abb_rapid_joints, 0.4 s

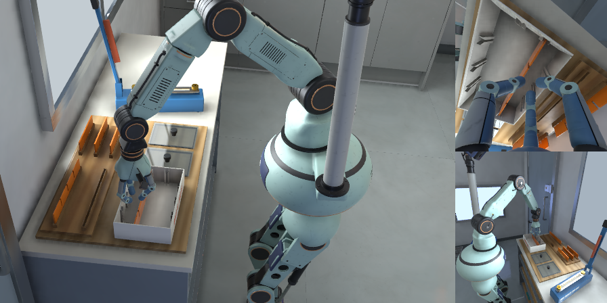R joints -24 40 103 -4 33 27, 462 207 109, 2 0 -100, 100 -1 2, 20, tips 0 -20 146, 14 9 146, -15 8 145. Torso joints 318. Base. Camera 200 1283 1184, 1 -77 -64, -100 -7 7
MoveAbsJ [-23.9,40.2,102.5,-3.7,32.5,27.3], vmax, fine, tool0;
g_MoveTo 20.2;
Set_thumb [0.0,-19.8,146.0];
Set_index [14.4,9.2,145.6];
Set_middle [-15.4,8.1,145.0];
Set_torso [317.9];
Set_base [0.0,0.0,0.0];

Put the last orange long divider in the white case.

MoveAbsJ [-20.4,46.3,85.1,-3.9,41.6,23.5], vmax, fine, tool0;
g_MoveTo 31.6;
Set_thumb [0.0,-23.5,146.3];
Set_index [19.6,11.6,146.1];
Set_middle [-20.2,11.6,146.4];
Set_base [-0.1,0.0,0.0];
